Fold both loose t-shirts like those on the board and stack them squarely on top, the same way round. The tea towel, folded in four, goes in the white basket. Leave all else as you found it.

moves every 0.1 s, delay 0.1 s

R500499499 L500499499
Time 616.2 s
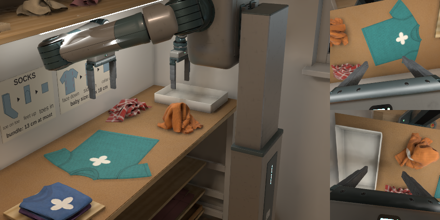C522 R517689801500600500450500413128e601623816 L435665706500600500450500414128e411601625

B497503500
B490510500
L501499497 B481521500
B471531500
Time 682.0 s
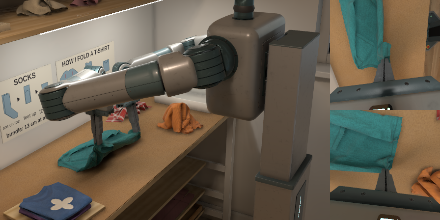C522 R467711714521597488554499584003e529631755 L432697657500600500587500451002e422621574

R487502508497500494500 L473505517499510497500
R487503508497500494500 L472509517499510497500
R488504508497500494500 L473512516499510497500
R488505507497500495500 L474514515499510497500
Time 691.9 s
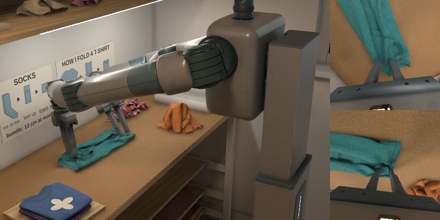C522 R454719721543587475554497584035e507634733 L405718674515598491563483424035e431629605

R490468506503499507500 L500474500
R493469504503494508500 L499474499501498501500
R496471502502489509500 L499474498501496502500
R497472499501484510500 L499474497501493503500
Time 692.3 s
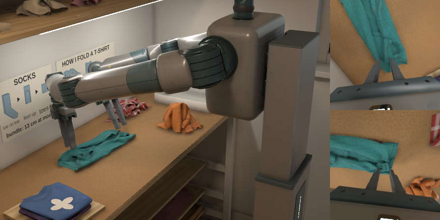C522 R451709723537591479553498585035e509628739 L404709674515599491563484424035e429625603

R498473497501482510500 L499474496501492504500
R497473495501481511500 L498473495502492504500
R497474493501480511500 L498474493502492504500
R496475490501480511500 L498475491502492504500
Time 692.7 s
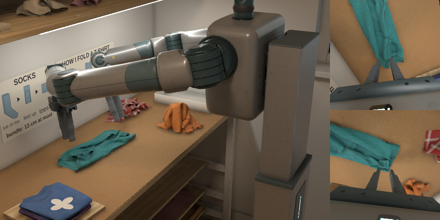C522 R449699723528595488532502595035e514622747 L404700673511599494571488430035e425619596

R496476487501480511500 L498476490501491504500
R497479485501480510500 L497479489501491504500
R498482484501480510500 L497481488501492504500
R499485482501481510500 L498484488502492504500
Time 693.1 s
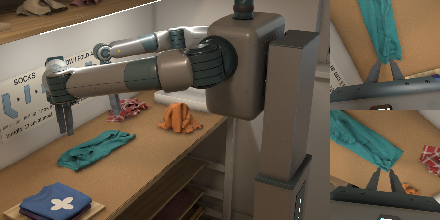C522 R448692719518598495511503599035e516618750 L403693670507600497577493437035e423616591

R500488481501482510500 L498486487502493503500
R501490481501484509500 L499489487502493503500
R501493480500485508500 L499491486501494503500
R502495481500487507500 L500494488501494502500
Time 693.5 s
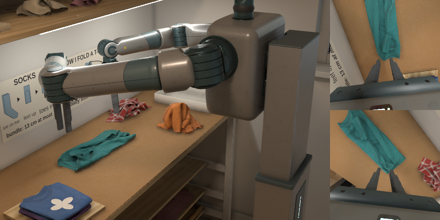C522 R447688712506600499486501599035e519616753 L401688665502600500583498445035e421613582

R503497483500489506500 L500496489500495502500
R503498488500493504500 L501498493
hold
L501499498
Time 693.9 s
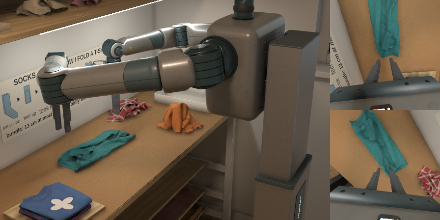C522 R448687707500600500475500597035e520616753 L401687662500600500586500449035e421613579

hold
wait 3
R501500500
hold
hold
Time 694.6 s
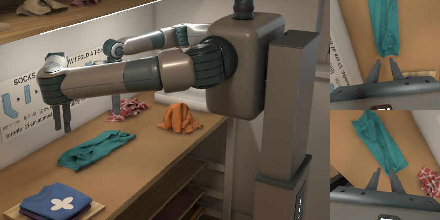C522 R448687707500600500474500597035e520616753 L401687662500600500586500449035e421613579

hold
R502499499 L503499499 B502500500
R504499497 L505499497 B504500500
R506499496 L506499496 B506500500
R508499496 L508500495 B507500500
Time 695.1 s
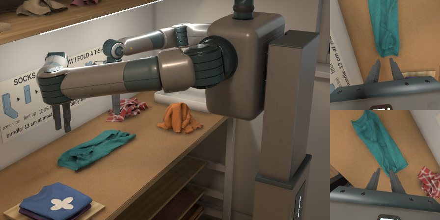C522 R448687707499600500474500597035e519616754 L401687662500600500586500449035e420613579

R511499495 L510499494 B509500500
R513499493 L513499493 B511500500
R514499492 L514499492 B513500500
R515499491 L515499492 B514500500
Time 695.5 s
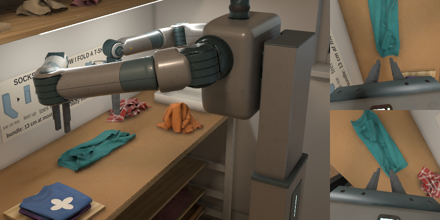C522 R447687707499600500474500597035e518617756 L401687662500600500586500449035e417613578

R516499491 L516499491 B515500500
R518499490 L518499490 B516500500
R518499490 L518499489 B517500500
R519499489 L518499489 B517500500
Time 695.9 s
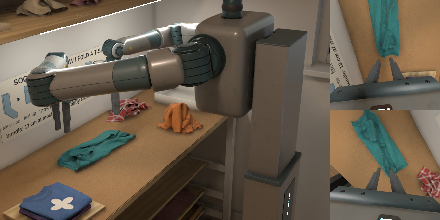C522 R447687707499600500474500597035e514617761 L401687662500600500586500449035e412613578

R519500489 L519499490e500499490 B517500500
R519499489 L519499489e500499491 B517500500
R519499489 L519499489e500499491 B517500500
R518499490 L518499490 B516500500
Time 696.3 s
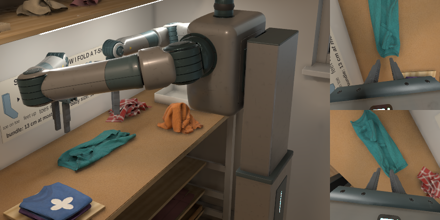C522 R447687707499600500474500597035e509618767 L401687662500600500586500449035e404613577

R518500490 L518499490 B515500500
R517499491 L517499491 B515500500
R516499491 L516499491 B514500500
R513499492 L514499492 B512500499
